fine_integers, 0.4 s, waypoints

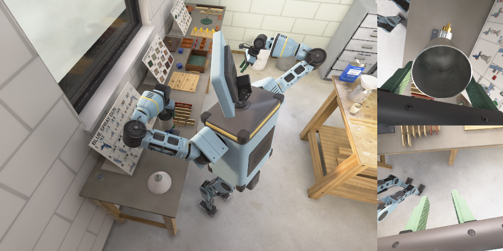R 268 -416 1222, 26 21 -94, 65 -76 1, 40. L 405 158 1119, 1 -2 -100, 84 55 0, 87. Base. Camera -245 659 2079, 41 -45 -79, -73 -68 1
26837,-41591,122204,-28106,-10345,-4860,4040,40496,15837,111871,14822,27503,-164,8674,0,0,0

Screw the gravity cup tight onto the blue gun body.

26843,-41546,122218,-28106,-10347,-4857,4040,40566,15943,111774,14883,27456,-121,10367,1,-4,0
